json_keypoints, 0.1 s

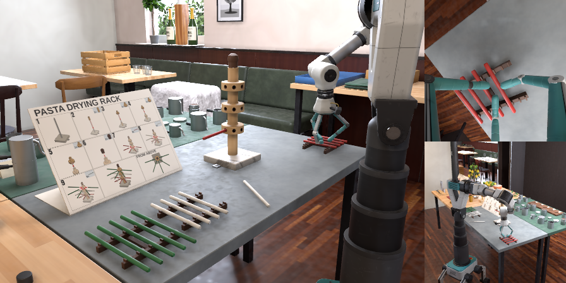R 150 -463 10, -5 -11 -99, 99 9 -6, 25, tips 0 -19 167, 16 10 167, -16 10 168. Base. Camera 172 1029 470, 27 -92 -29, -96 -28 -1
{"arm": {"points": [155.8, -450.0, 129.6, 127.2, -465.0, 11.9, 171.8, -461.1, 9.1], "thumb": [0.0, -18.7, 167.5], "index": [16.1, 9.6, 167.4], "middle": [-16.3, 9.6, 167.5]}, "base": [0.0, 0.0, 0.000]}

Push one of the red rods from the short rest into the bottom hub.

{"arm": {"points": [156.5, -449.8, 115.5, 132.0, -464.4, -2.5, 168.4, -461.1, -4.7], "thumb": [0.0, -13.7, 167.5], "index": [12.1, 6.6, 167.4], "middle": [-12.3, 6.6, 167.5]}, "base": [0.1, 0.0, 0.000]}
